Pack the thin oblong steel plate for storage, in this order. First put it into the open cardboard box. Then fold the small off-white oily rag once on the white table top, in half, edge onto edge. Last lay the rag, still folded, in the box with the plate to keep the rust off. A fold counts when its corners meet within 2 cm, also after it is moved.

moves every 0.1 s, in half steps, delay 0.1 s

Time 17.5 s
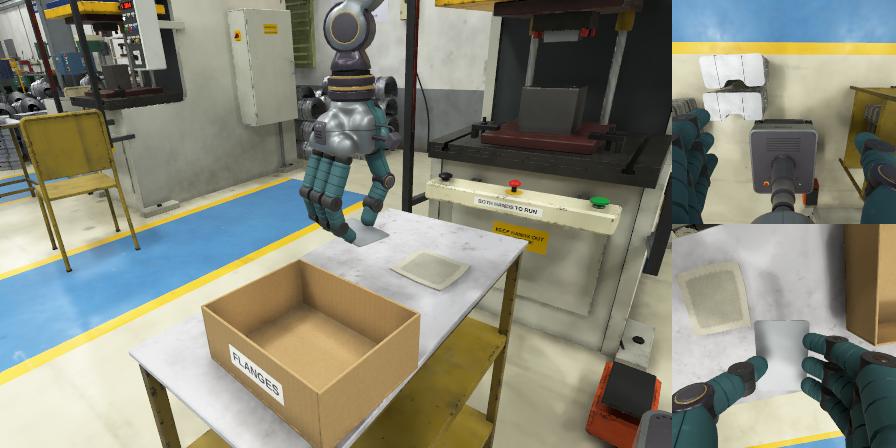C523 R506577440500600500415500448049t500461732i537539735m500539735r463538735e560393422 L590535224500600500423500564202t500620732i537383734m500383734r463383734e655367268

R487476448500534500500
R484480444500534500500
R484482444499536497500
R485488442499536497500
R485492442500534500500
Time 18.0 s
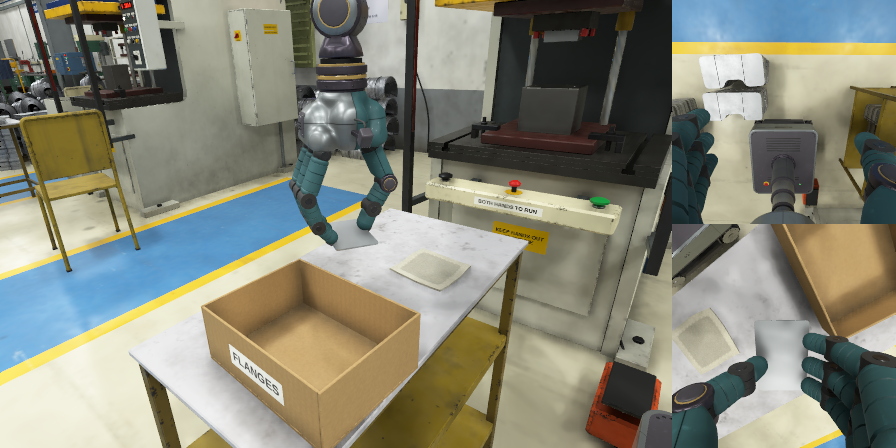C523 R502573426500600500402500480049t500461732i537539735m500539735r463538735e557390409 L590535224500600500423500564202t500620732i537383734m500383734r463383734e655367268

R484494440500534500500
R484492440500534500500
R484492440500534500500
R485494438500534500500
R485494438500534500500
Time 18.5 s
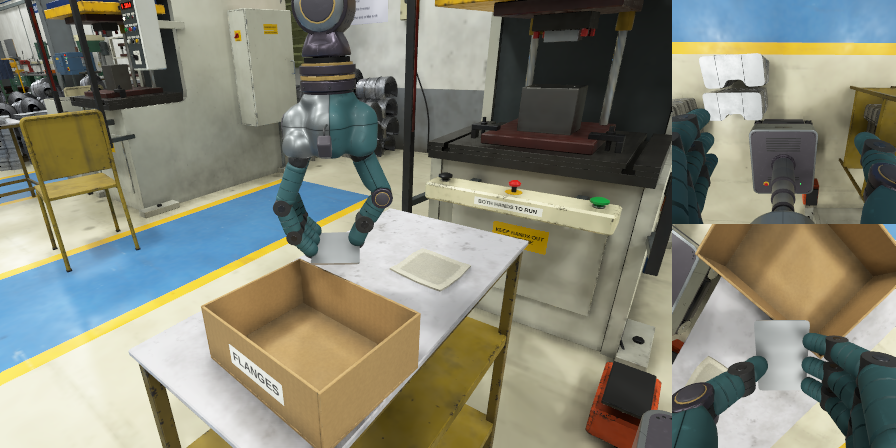C523 R497573411500600500400500510049t500461732i537539735m500539735r463538735e554389398 L590535224500600500423500564202t500620732i537383734m500383734r463383734e655367268

R484494440500534500500
R483492441499534502500
R484494440499534502500
R487494439500536500500
R485492438500536500500
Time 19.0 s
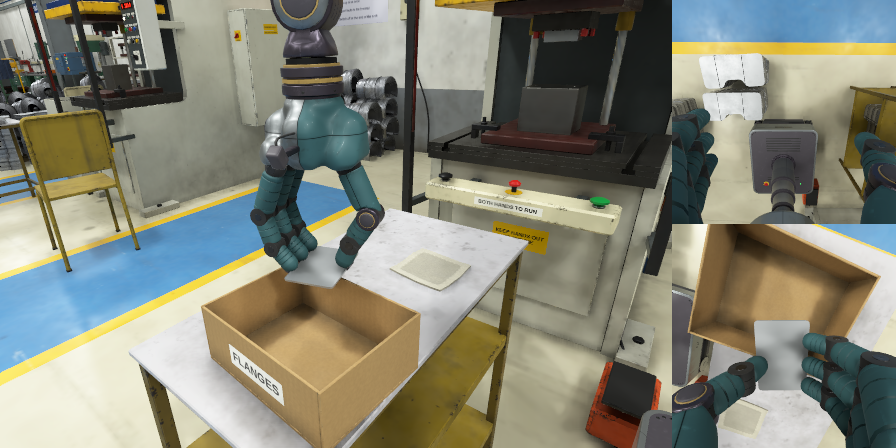C523 R491573393500600500411500545049t500461732i537539735m500539735r463538735e551391381 L590535224500600500423500564202t500620732i537383734m500383734r463383734e655366268

R485492442500534500500
R487494448500530500500
R490494460499522502500
R493494472499514502500
R499494488499508502500
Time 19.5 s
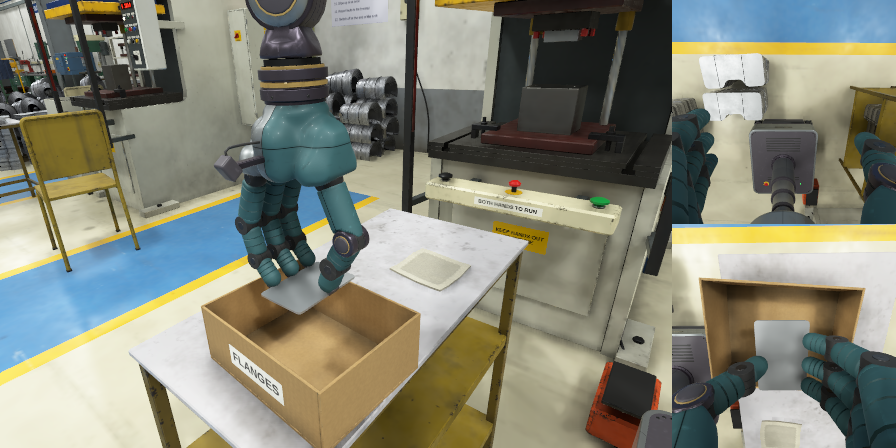C523 R487572381500600500426500567049t500461732i537539735m500539735r463538735e550392370 L590535224500600500423500564202t500620732i537383734m500383734r463383734e655366269

hold
R502494501
R503494499
R503494499500500500500
hold
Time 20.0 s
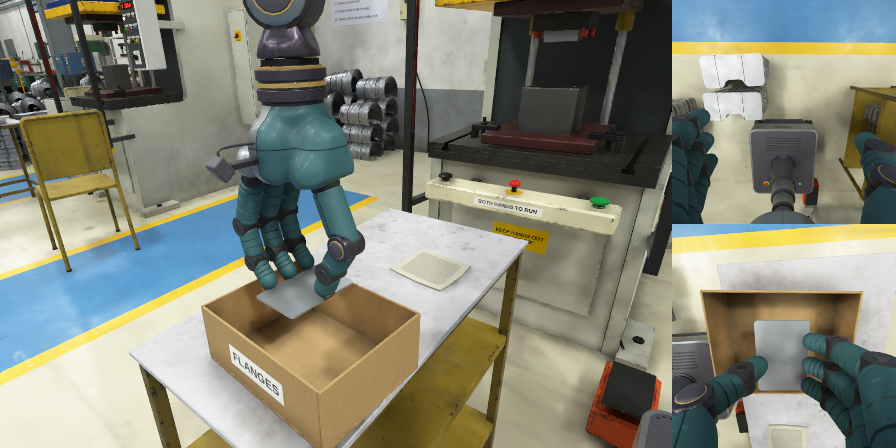C523 R487572379500600500428500569049t500461732i537539735m500539735r463538735e550392369 L590535224500600500423500564202t500620732i537383734m500383734r463383734e655366269

R503504499
R502520496500498500500
R503546495
R503568495
R504584495
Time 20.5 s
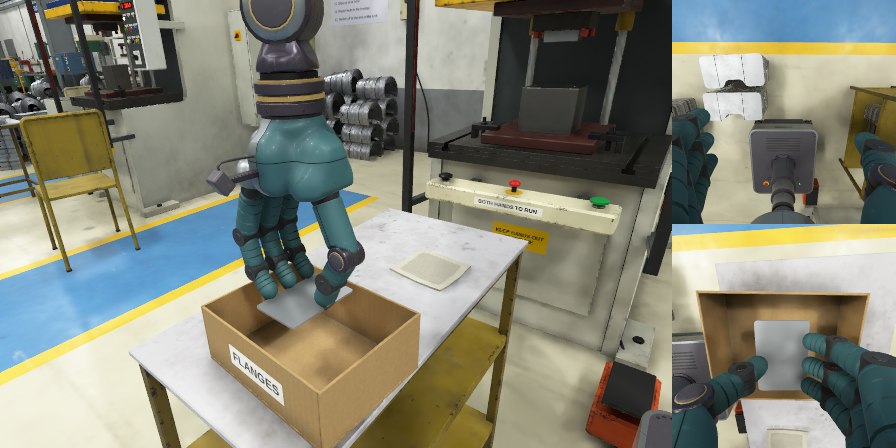C523 R487577378501600500428500569049t500461732i537539735m500539735r463539735e547396368 L590535224500600500423500564202t500620732i537383734m500383734r463383734e655366269

R503588499
R503576499
R504556502
R503536499
R504526502
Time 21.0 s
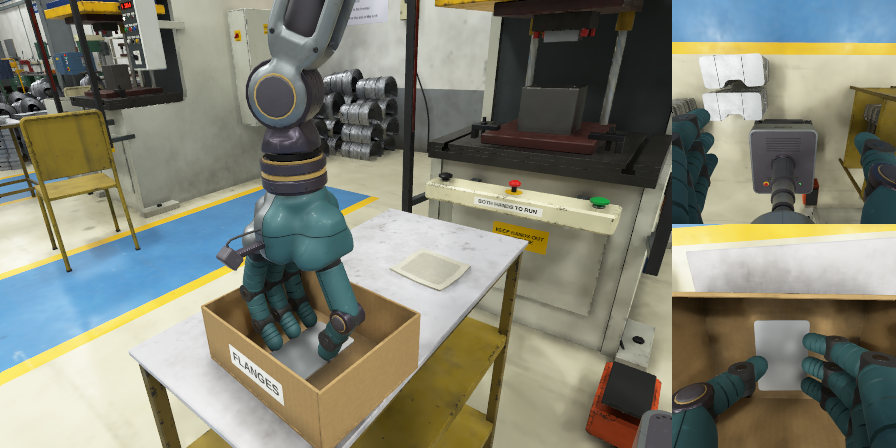C523 R486599377501600500428501569049t500461732i537539735m500539735r463538735e540414368 L590535224500600500423500564202t500620732i537383734m500383734r463383734e655366269

R502514501
R504504500499498502500
hold
hold
R503500499
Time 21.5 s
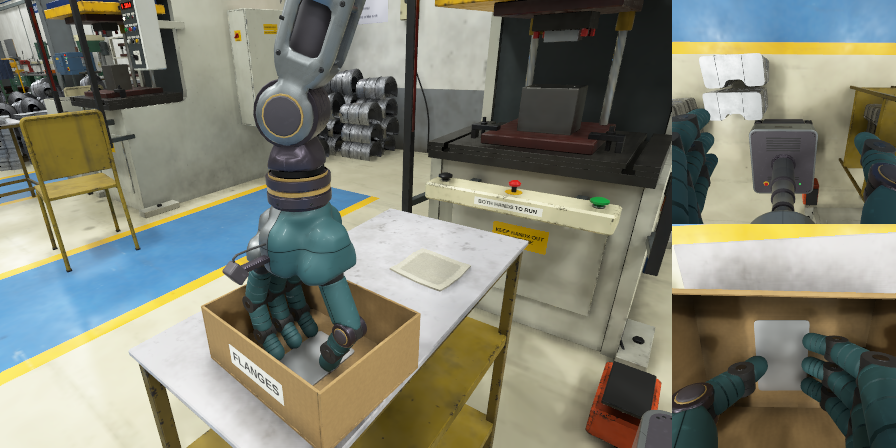C523 R487603378500600500427500568049t500461732i537538735m500538735r463538735e539417368 L590535224500600500423500564202t500620732i537383734m500383734r463383734e655367269

Rt500520493i500489497m500489497r500489497
Rt500505498i500498499m500498499r500498499
Rt500495500i500504500m500504500r500504500
Rt500493500i500505500m500505500r500505500
Rt500492500i500505500m500505500r500505500
Rt500493500i500504500m500504500r500504500
Rt500495500i500503500
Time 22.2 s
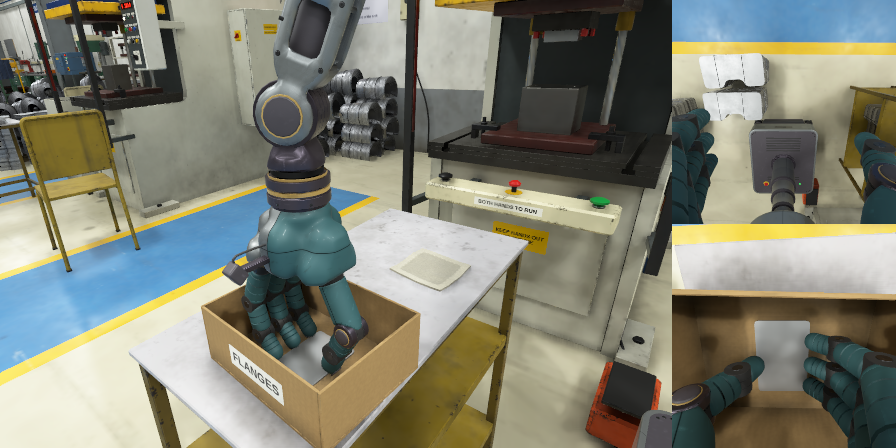C523 R487604378500600500427500568058t500455732i537542734m500542734r463542734e539417369 L590535224500600500423500564202t500620732i537383734m500383734r463383734e655367269

R502496501t500496500i500503500r500503501
R502478501t500498500i500501500
R502456501t500505499i500498500m500498500r500499500
R503424499t500512498i500494499m500495499r500494499
R504402500t500518496i500491498m500491498r500491498
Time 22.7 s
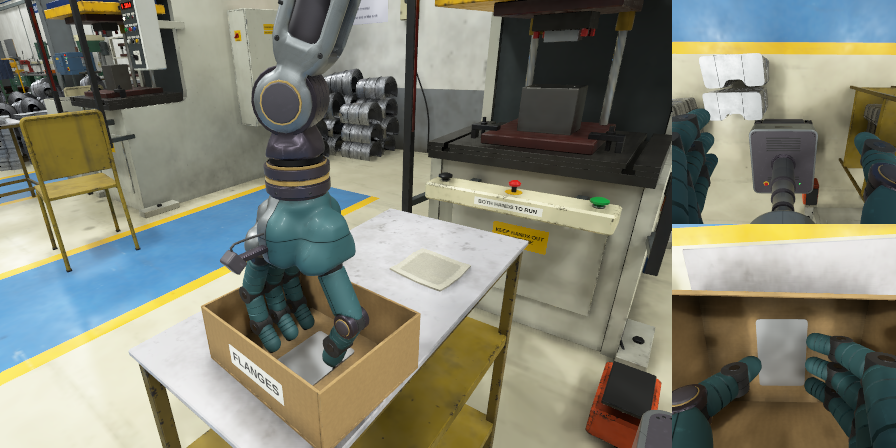C523 R487596377499600500427500568058t500456731i537542734m500542734r463542734e541410369 L590535224501600500423501564202t500620732i537383734m500383734r463383734e655367269

R505388503t500500501i500500501m500500501r500499500
R513392510t500493502i500504501m500503501r500503501
R536418532r500505501
R564450557500500496500t500495501
R581480571m500501500
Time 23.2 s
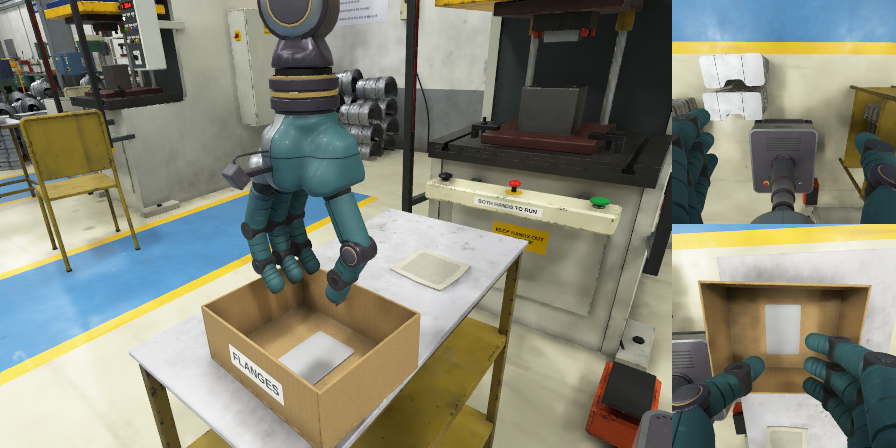C523 R493573383499600500427499568058t500455732i537543735m500542734r463542734e551390373 L590535224501600500424500564202t500620732i537383734m500383734r463383734e655367268

R586496576498500495500
R589502575 L502496501
R586502576
R584502575497502496500
R586502576
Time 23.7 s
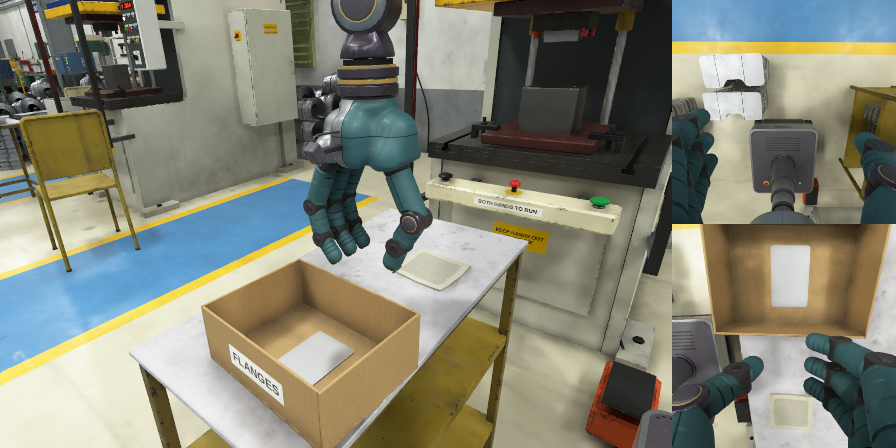C523 R516574403500600499427501568059t500455732i537543735m500542734r463543734e556383390 L590535224501600500423500564202t500620732i537383734m500383734r463383734e655367268

R586508576498500495500
R585516573
R583526572
R582532570
R579538568497500496500
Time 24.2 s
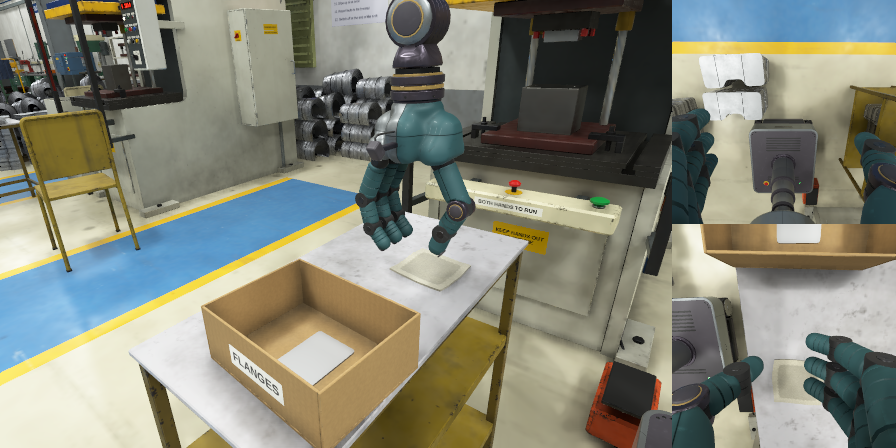C523 R538580422502600498427503568059t500455732i537543735m500542734r463543734e561385410 L590535224501600500423500564202t500620732i537383734m500383734r463383734e655367268

R579542568 L504496500
R575542566
R569536559498502499500
R556526546
R538518533
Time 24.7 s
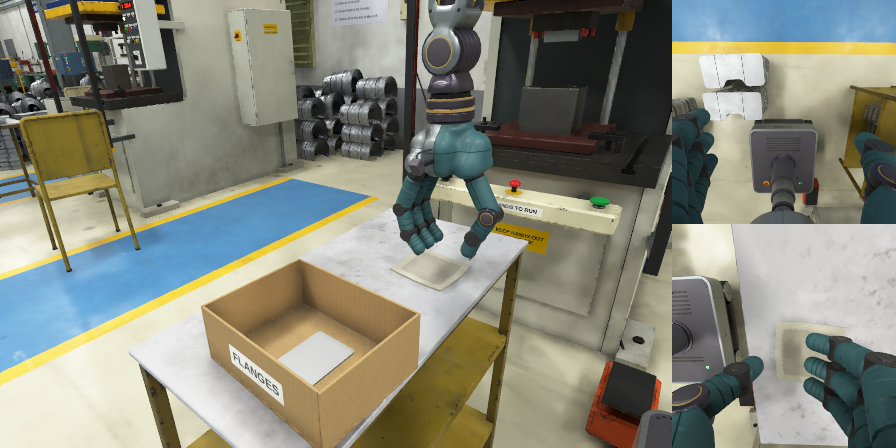C523 R555590436504600496427506568059t500455732i537543735m500542734r463543734e564392428 L590535224501600500423500564202t500620732i537383734m500383734r463383734e655367268

R521508516
hold
hold
hold
R501512498t500502500i500497500m500497500r500497500
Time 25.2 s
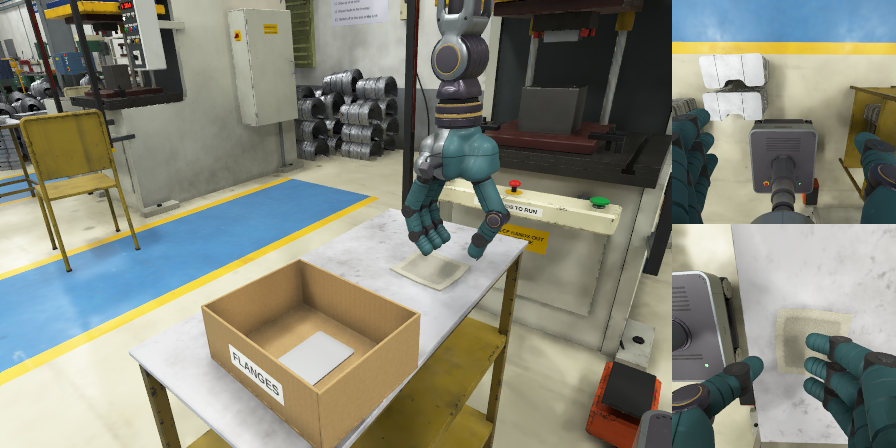C523 R558592439504600496427506568059t500455732i537543735m500542734r463543734e567395434 L590535224500600500424500564202t500620732i537383734m500383734r463383734e655367268

R501530494t500505500i500492500m500495500r500492500
R501542489500502500500i500495500r500495500
R501544489t500505500i500495500m500495500r500495500
R501536494t500505500i500495500m500495500r500496500
R502526496i500496500m500495500r500496500
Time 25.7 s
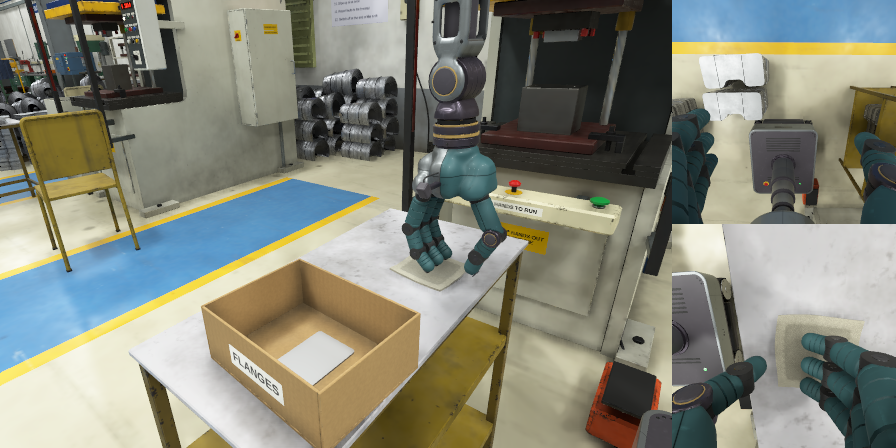C523 R558602437505600496428506569048t500460732i537536735m500537734r463536734e563403436 L590535224500600500423500564202t500620732i537383734m500383734r463383734e655367268

R503510499i500499500m500499500r500499500
Rt500510497i500496499m500496499r500496499
Rt500501500i500500501m500500501r500500501
R503502499t500507499i500497500m500497500r500497500
Rt500497501i500502501m500501501r500501501
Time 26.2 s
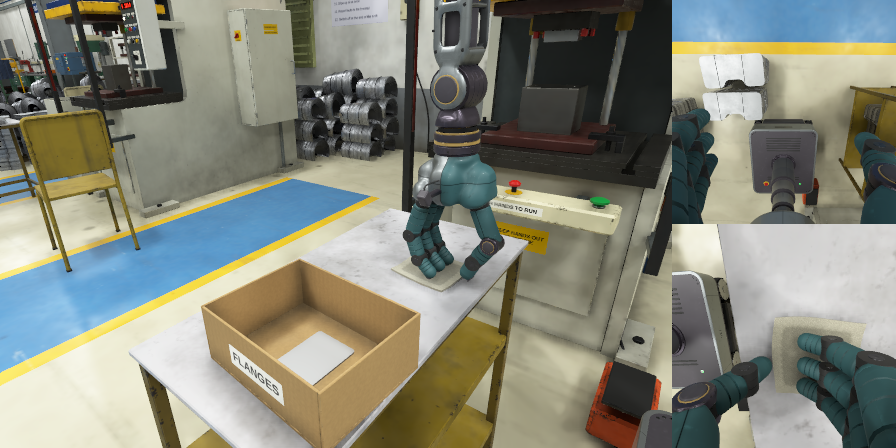C523 R558604437504600497428505569036t500467731i537531734m500531734r463531734e562406436 L590535224500600500423500564202t500620732i537383734m500383734r463383734e655367268

R511500494498498499500m500502501r500502501
R522500486t500496501i500503501r500503501
R533500478498496499500m500502501r500503501
R541500473498494499500i500502501m500502501
R541500475498492499500
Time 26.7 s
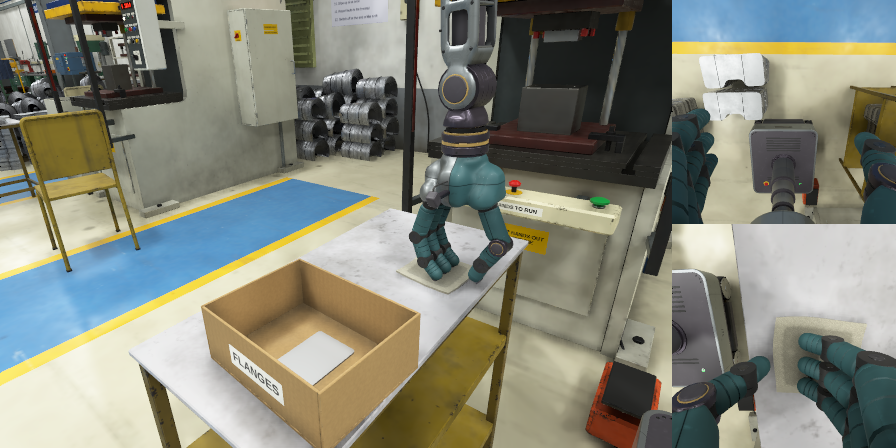C523 R562604434504600497426505567039t500465731i537533735m500533735r463533734e562406437 L590535224500600500423500564202t500620732i537383734m500383734r463383734e655367268

R532500480r500501501
R519502489497498496500
hold
R505500498
Ri500499500m500499500
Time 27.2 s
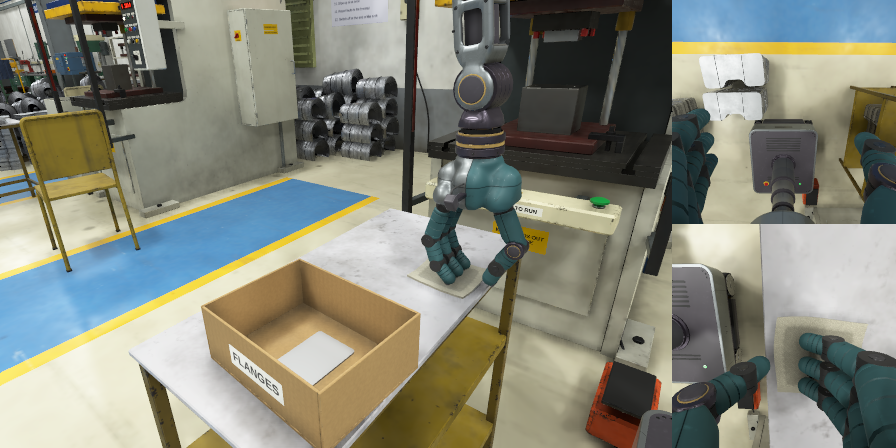C523 R566604431504600497424505565040t500465732i537534735m500534735r463534735e562405437 L590535224500600500423500564202t500620732i537383734m500383734r463383734e655367268

R508502497r500499501
R515502492500500500500
R524504482503500504500r500499500
R527508480509500513500
R526512483517500521500
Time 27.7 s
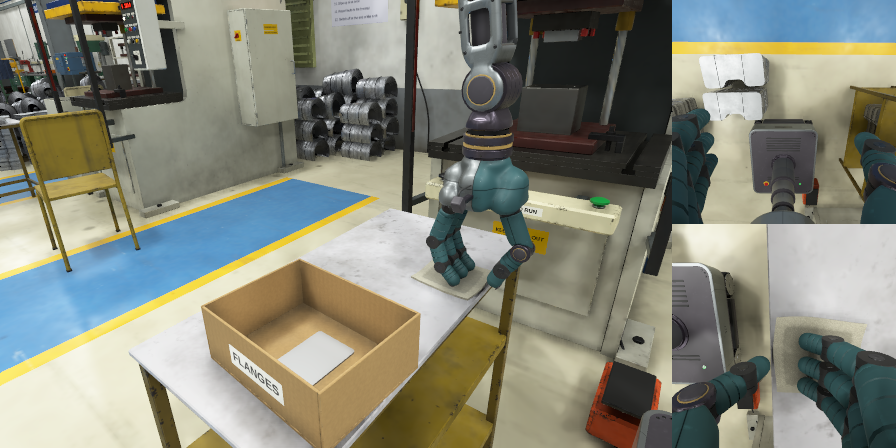C523 R568604429501600500424501565040t500465732i537533735m500533735r463533735e562406437 L590535224500600500423500564202t500620732i537383734m500383734r463383734e655367268

R523514484521500525500
R520516485520500527500e485576522
R519518487520502527500e480596519
R519518489522502528500e474616512
R517520488522500528500i500499499m500499499e471638500
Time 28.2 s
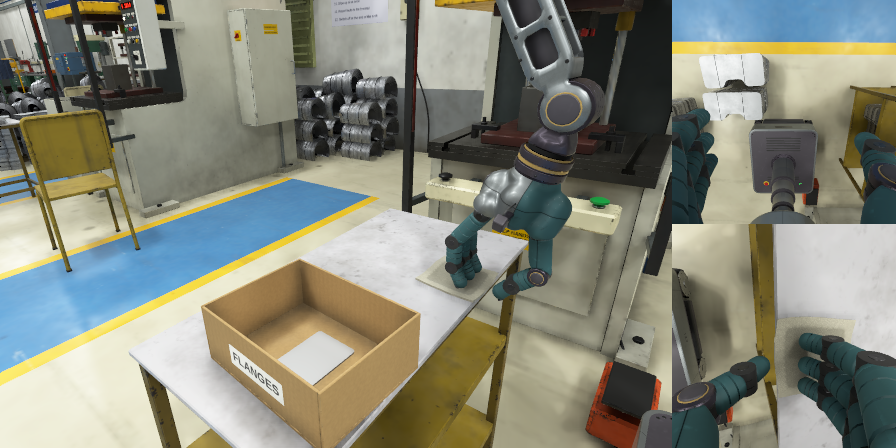C523 R572607426474594522429466561040t500465732i537534735m500534735r463534735e558427442 L590534224500600500423500564202t500620732i537383734m500383734r463383734e655367268

R517520488522500528500e474648494
R516520490522500528500r500498499e480658486 Le494506499
R516520490522500528500r500496499e487664476
R513518491523502526500i500498500e497660470
R512518493523502526500m500497500r500495499e506654468
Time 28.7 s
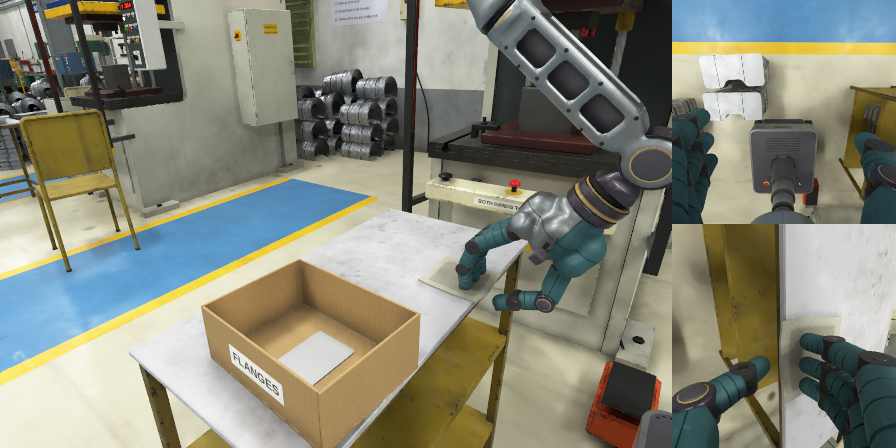C523 R574611425454580539439440552042t500465732i537534734m500535734r463536735e553458439 L590535224500600500423500564202t500620732i537383734m500383734r463383734e655367269

R511514494518500522500i500497500m500496500r500495499
R511510496514500518500r500494499
R506502496508500511500i500495499m500495499
R505492498r500494498
R501486503i500496499
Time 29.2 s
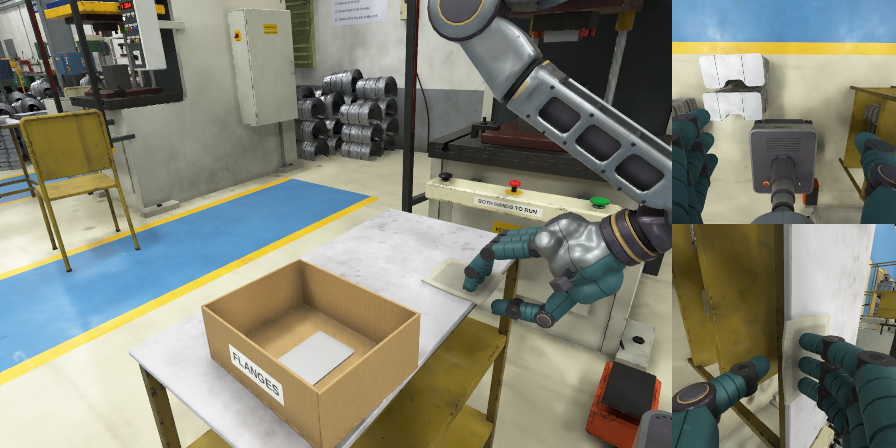C523 R575612424443565550450424543039t500465732i537532734m500532734r463532734e555485432 L590535224500600500423500564202t500620732i537383734m500383734r463383734e655367269

R495484506
R492478507i500501500m500501500r500501500
R494470508i500502500m500502500r500503501
R497474505
R501486503r500503501
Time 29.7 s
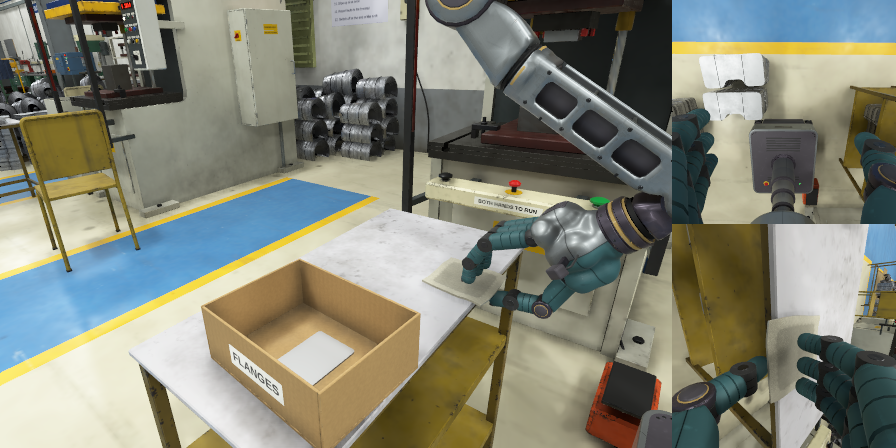C523 R573607425443566549450425543039t500465732i537532734m500532734r463531734e554480433 L590535224500600500423500564202t500620732i537383734m500383734r463383734e655367269

Ri500501501
R502498501
Rt500504500i500496500m500496500r500496500
Rt500517498i500493500m500493502r500493500
Rt500517498
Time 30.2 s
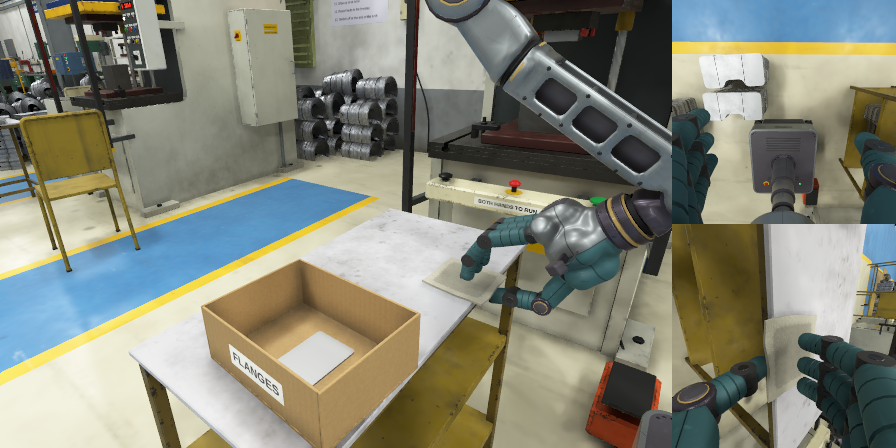C523 R573606425443566549450425543036t500466732i537531735m500531734r463531734e554479434 L590535224500600500423500564202t500620732i537383734m500383734r463383734e655367268

Rt500518497m500493501
Rt500518496m500491500
Rt500517497m500490500
Rt500517497m500490499
R495494506t500517496
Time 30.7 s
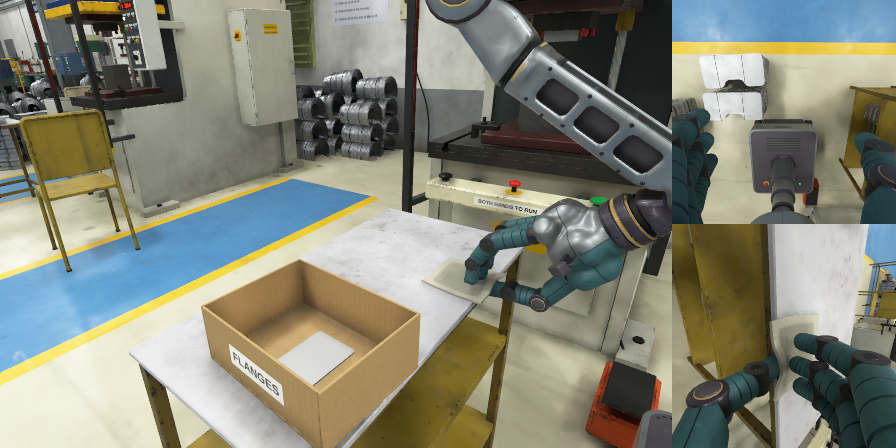C523 R574607424444567549449425544005t500485730i537526735m500518736r463526734e554479434 L590535224500600500423500564202t500620732i537383734m500383734r463383734e655367269

Rt500518494
hold
hold
hold
R488486512494500493500
R484476515485500484500e497386534
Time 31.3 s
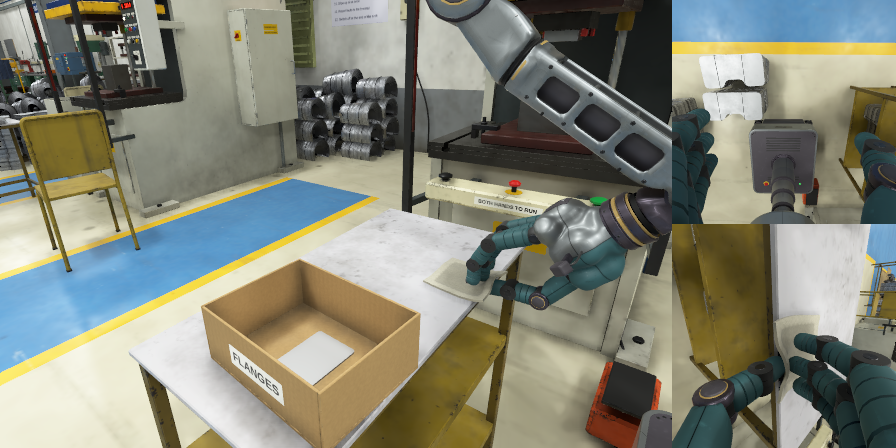C523 R575607424444567548449426544001t500488731i537526735m500518736r463526734e554478434 L590535224500600500423500564202t500620732i537383734m500383734r463383734e655367269

R483470517482500478500e511348556
R483470518480500477500e520340547 Le496502498
R480470519480500477500e520334527
R488474512476500476500
R488474512477500474500
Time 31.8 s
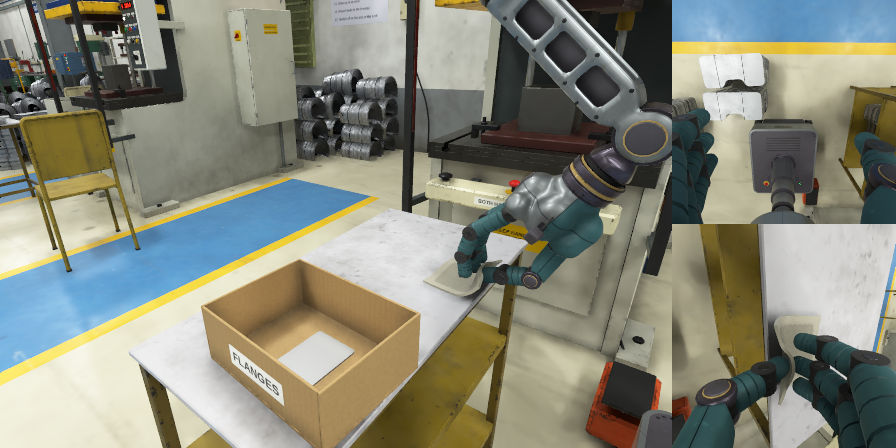C523 R571602427461585535435448556000t500494729i537526735m500522737r463526734e557435444 L590535224501600500423501564202t500620732i537383734m500383734r463383734e655367269

R484474515476500471500
R481476517474500470500
R479478521472500469500
R477482525472500469500
R473488525472500469500
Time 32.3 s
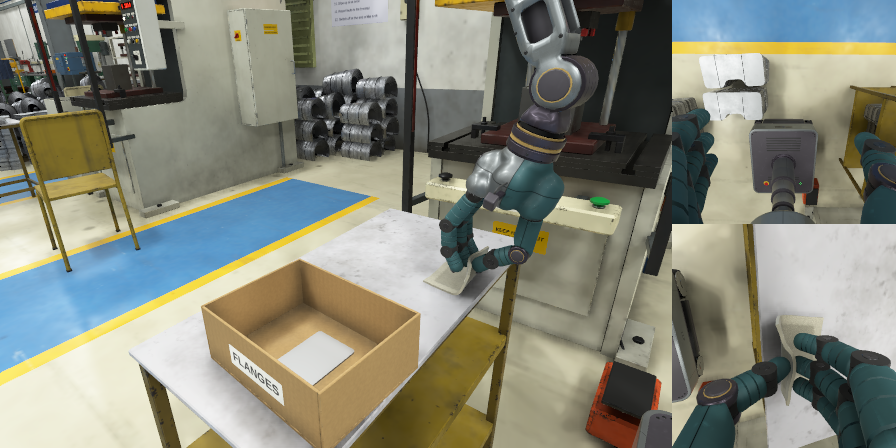C523 R568598430482597517427475564000t500495729i537526735m500522737r463526734e565407441 L590535224501600500423500564202t500620732i537383734m500383734r463383734e655367268

R470492526472500469500
R470496526474500470500
R471498524474500470500
R474504523476500471500
R476506522476500471500
